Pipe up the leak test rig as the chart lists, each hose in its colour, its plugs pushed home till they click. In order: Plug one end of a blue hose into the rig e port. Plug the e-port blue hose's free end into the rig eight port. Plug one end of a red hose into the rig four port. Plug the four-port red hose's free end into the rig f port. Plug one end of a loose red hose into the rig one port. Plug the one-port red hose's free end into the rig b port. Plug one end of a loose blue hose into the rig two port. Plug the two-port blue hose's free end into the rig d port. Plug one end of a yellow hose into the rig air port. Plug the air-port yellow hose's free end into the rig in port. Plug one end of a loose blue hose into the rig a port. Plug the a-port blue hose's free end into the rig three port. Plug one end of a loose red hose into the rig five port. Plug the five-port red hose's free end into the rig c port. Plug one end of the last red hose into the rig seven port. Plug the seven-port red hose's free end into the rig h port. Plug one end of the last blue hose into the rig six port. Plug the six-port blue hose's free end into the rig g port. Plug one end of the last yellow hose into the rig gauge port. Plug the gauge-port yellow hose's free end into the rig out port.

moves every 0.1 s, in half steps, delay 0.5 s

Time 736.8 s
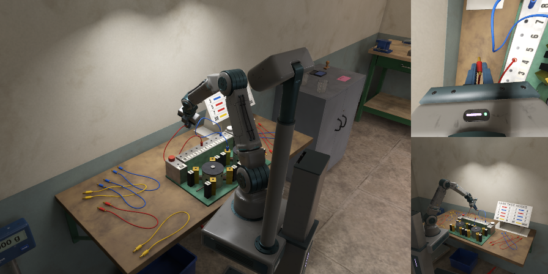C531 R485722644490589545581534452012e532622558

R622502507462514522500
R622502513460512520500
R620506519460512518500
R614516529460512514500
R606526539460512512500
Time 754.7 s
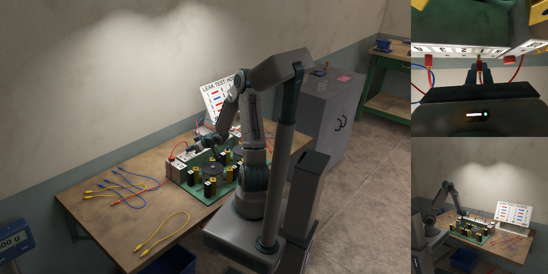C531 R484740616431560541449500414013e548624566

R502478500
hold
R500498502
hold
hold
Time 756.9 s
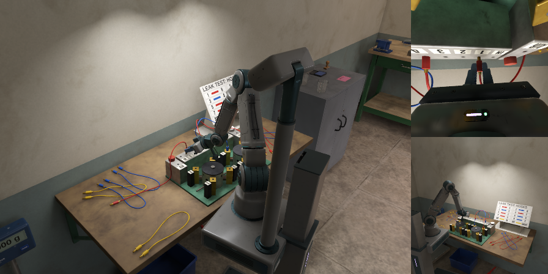C531 R482742617431559541449500414013e547625567

R500522500
R500526500498500496500
R498528500
hold
R500518498496500496500
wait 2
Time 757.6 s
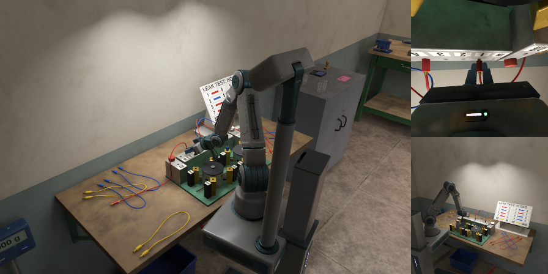C531 R482743617430559541449500414013e547627569

R500512498496500496500
R500506498496500498500
R500502500
R500498498498500498500
hold
R500496498
hold
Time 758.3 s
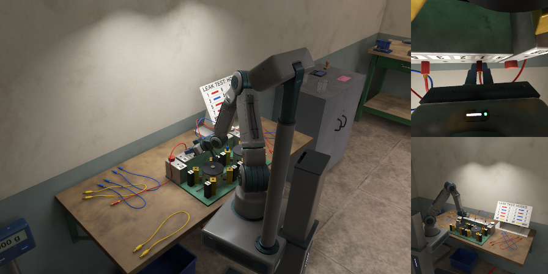C531 R482744617430558542449500414013e546628570

hold
R500496498500498502514
hold
R502498500500500500500
hold
R504496498
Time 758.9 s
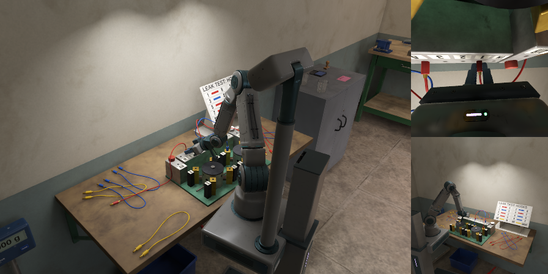C531 R482744617431560541449500414013e546627569

R512486492e516490488
R524466486
R536442480
R532420494
R514408526498502500500
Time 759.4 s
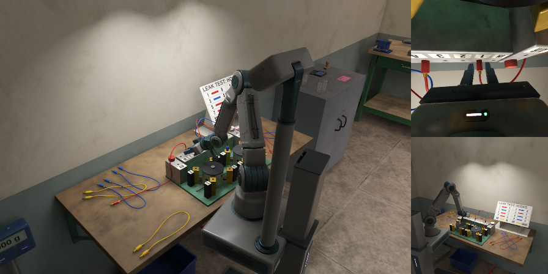C531 R482744617431559541449500414027e547627569

R482416540494506500509
R446438524488512500500
R410464485482518502500
R384484451476522504500
R379498421470526504500
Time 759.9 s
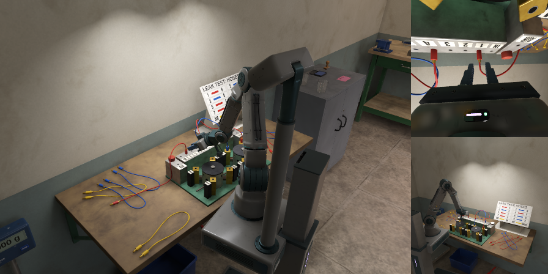C531 R488733614431559541449500414027e553619558

R389502403466528506500
R405502391464530508500
R419502389460530508500
R425502393456532508500
R425502401452534510500
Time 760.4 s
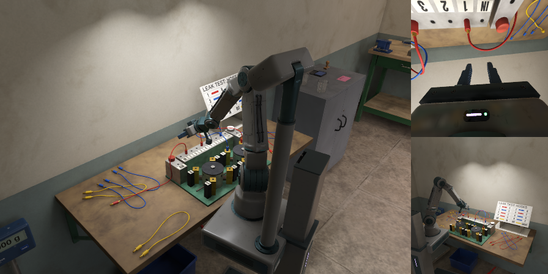C531 R473719615435563542439489421036e549615547

R417502409448536510500
R407502419444536510500
R399504425442536508500
R395504429438538508500
R400518433434538506500
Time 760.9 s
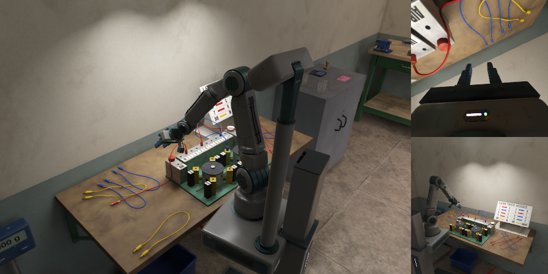C531 R449720589441572535423463447036e536613536

R412538441430540502500
R430568452428544497500
R442592458424546491500
R452608462424548489500e431584588
R456612468424548489500
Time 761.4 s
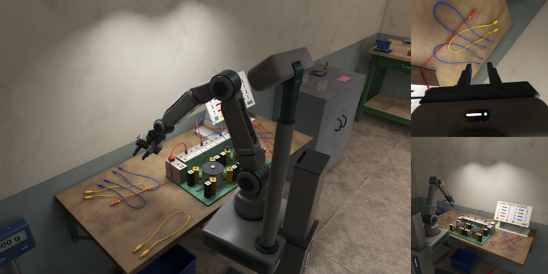C531 R426721568443581516418443498036e522616534

R462606472432544490500
R468596478446536492500
R480576486466524496500
R490552494482512498500
R498528500
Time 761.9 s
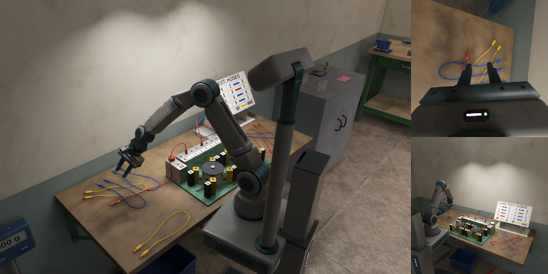C531 R408738555447584485428465560036e504631548

hold
R502502500500500502500
hold
hold
hold
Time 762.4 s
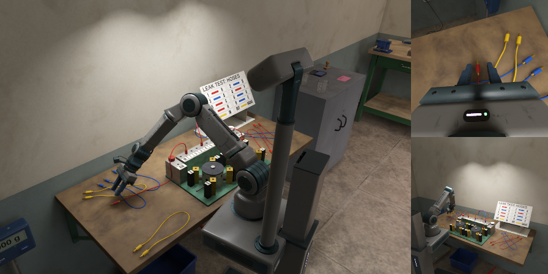C531 R401760550446577467447499585036e495651565

R500514496502500498493
R500528494502498496500
R500540492
R502542494502498498500
R502536496502500498500
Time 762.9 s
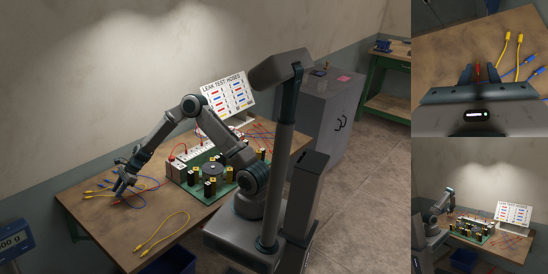C531 R401761550445576466447500585036e495652567

R502530498
R500520500
R500514500
hold
hold
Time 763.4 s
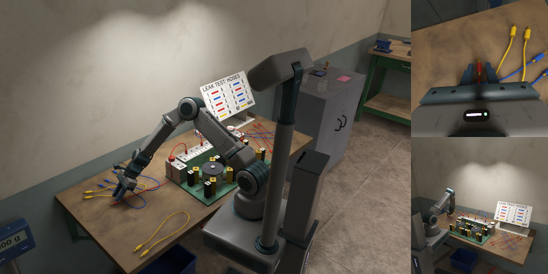C531 R401768549447578466446500584029e492656567

hold
R502500500500500500472
hold
R500500500
hold
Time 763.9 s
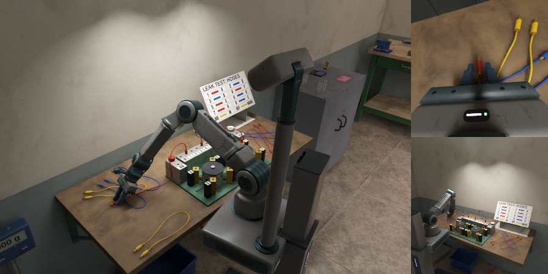C531 R401773549447578467446500584029e490660568

hold
hold
R500486502
R502470504498500498500
R508442512494502492500
R516422522490506486500
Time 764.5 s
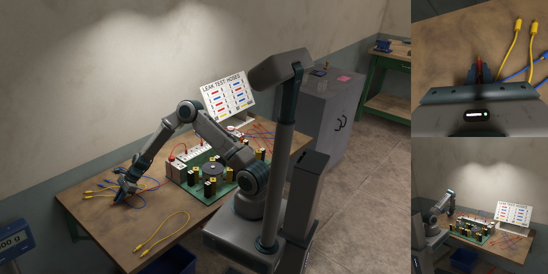C531 R401773549447578467446500584013e490660568

R524404538484512476500
R534400550480516470500
R536396558478518464500
R538394560480518462500
R538394560480518460500
R542398560482518460500
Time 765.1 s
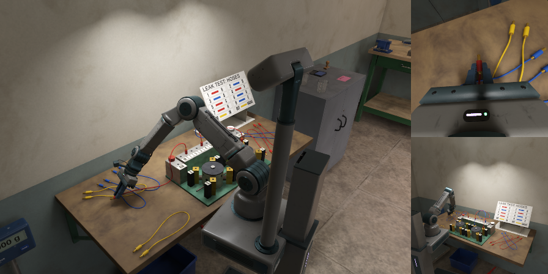C531 R402763551450579465448505585013e492651562

R548410566484520458500
R558428570486520458500
R573456577486520458500
R585480583488520458500
R593494589490520458500
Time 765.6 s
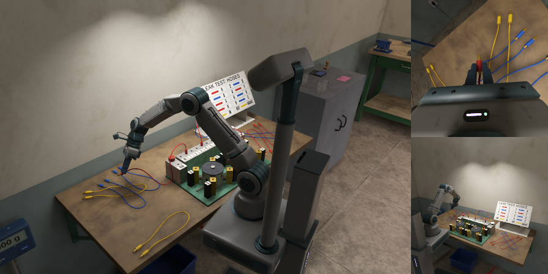C531 R411737564469584456467533588013e495640553

R597500589492518456500
R601500583494518456500
R607500573494518456500e512528544
R616498557496518456500
R624498549500518456500
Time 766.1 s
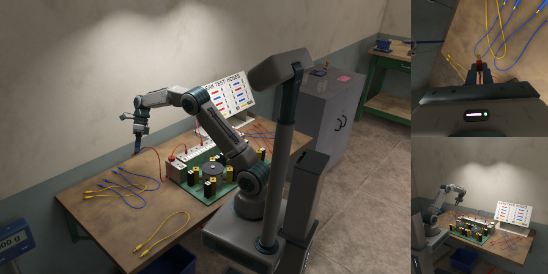C531 R427721582490586449497551586013e497642557

R626498541502516456500
R626498537504516456500
R628502535504514456500
R628506529506514456500
R626516517508514456500
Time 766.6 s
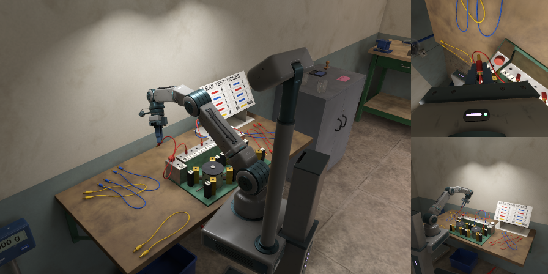C531 R453721601513582444530551581013e499649568

R624528505510512456500
R616542495510510458500
R604550489510510460500
R578554489508506470500
R552554492506504480500e492516508
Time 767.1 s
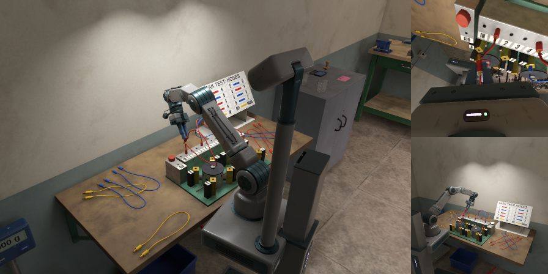C531 R485721611535574442557532575013e503648570

R526546496
R510534498502500496500
R500518500
hold
hold
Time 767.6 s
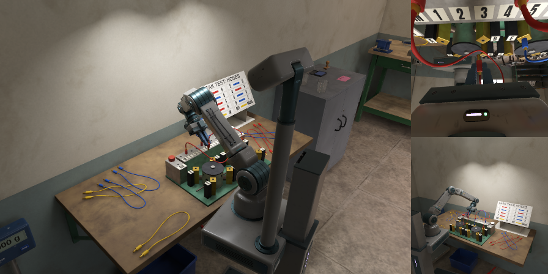C531 R512731610553563443571504570013e502649570

hold
hold
R500506498
R502512496
R502518496
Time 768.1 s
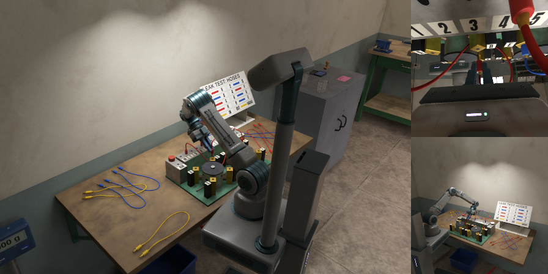C531 R515738609555561444571500570013e501651572

R500518498
R500516500
R500514500
R500514500
R500514500
R500514502500500500500
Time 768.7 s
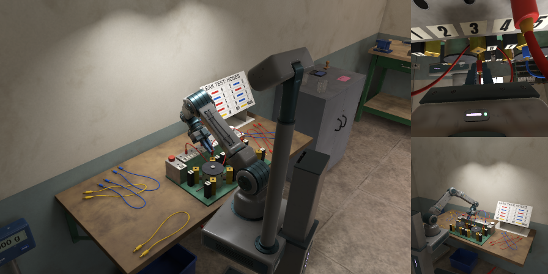C531 R516740609555562444571500570013e500652572

hold
hold
hold
R500512502
R500522500
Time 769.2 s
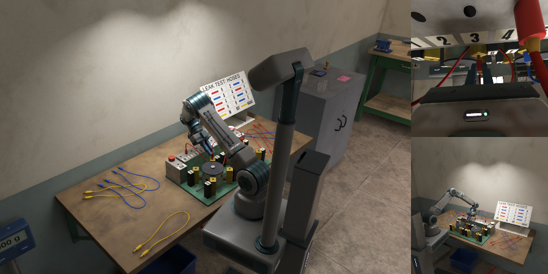C531 R516743608556561443572500570013e499654573

R500526500504500502500
R502526500
R502522500
hold
hold
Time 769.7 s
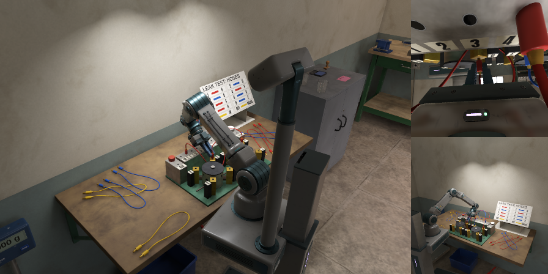C531 R516745608555560443572500570013e499655574

R500518502504498504500
hold
hold
R500512500502500502500
R500506500
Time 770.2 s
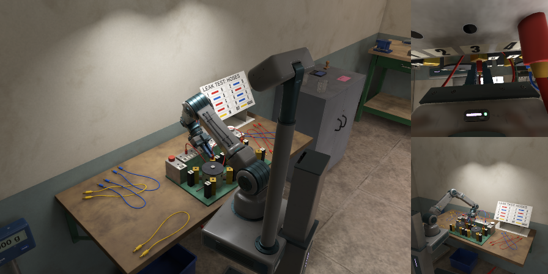C531 R516746608556560443572500570013e499656574

R500500500
R500498500
R500496500500500500500
hold
hold
R500496500500500500514
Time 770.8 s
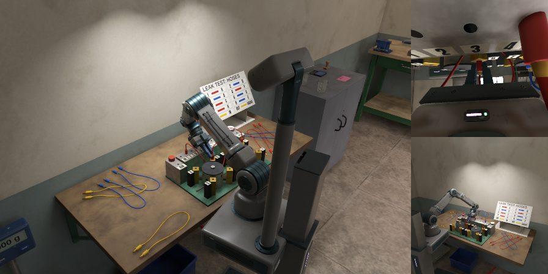C531 R516746608555561443572500570013e499656574

hold
hold
hold
R498500502
R494492506
R486480510
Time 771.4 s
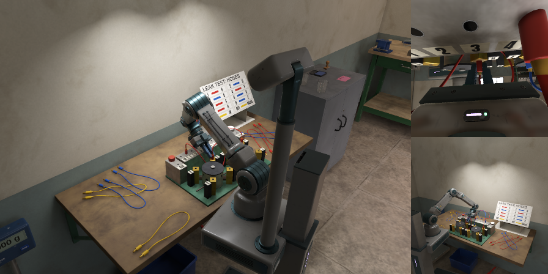C531 R516746608555562443572500570013e499655573

R470464504
R454448492
R444436472
R442428460500498500509
R446428462504496504500e506450454
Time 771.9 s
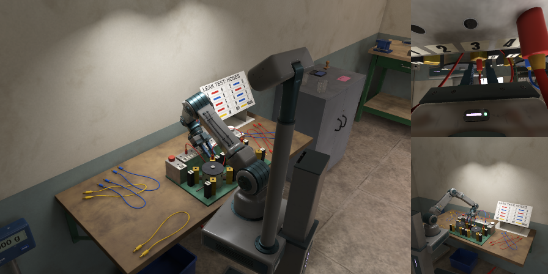C531 R516745609555561443572500570027e499655573

R448436472510492512500
R434466484520484524500
R410498489528476534500
R386524489534474544500
R374536489536474550500
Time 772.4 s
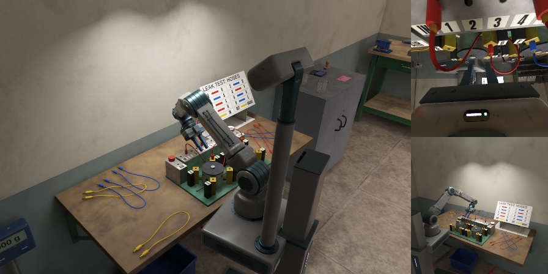C531 R505732605555562444571500570032e497650567

R368536489536476552500
R362530489536480554500
R360524487534484554500
R362518487532486554500
R360514485530488552500
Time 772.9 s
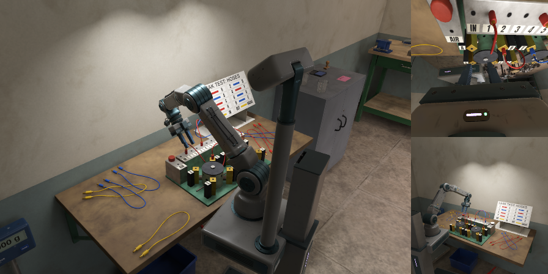C531 R485726600546582465560500580036e499638554

R360508485530490552500
R360502483528492552500
R360498483526494554500
R362500483524496554500e478512484
R368506485522498552500e468522486
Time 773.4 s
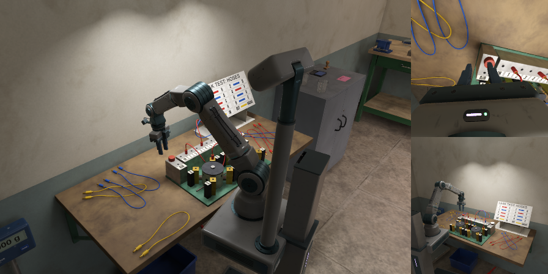C531 R451733597508600498546498589036e499632542

R380524485520500546500e464534504
R392548487518502542500
R408574491514506538500
R420590495512508536500
R436592494510508530500
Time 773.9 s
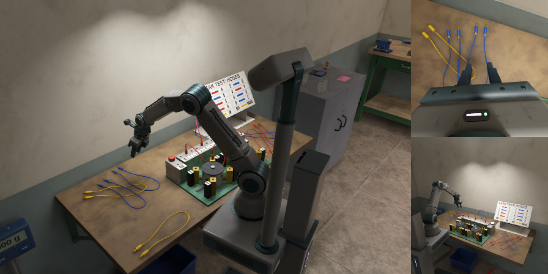C531 R416734593465591520541496591036e496632536

R454582496508506524500
R474560498504504516500
R488540500
R498520502
hold
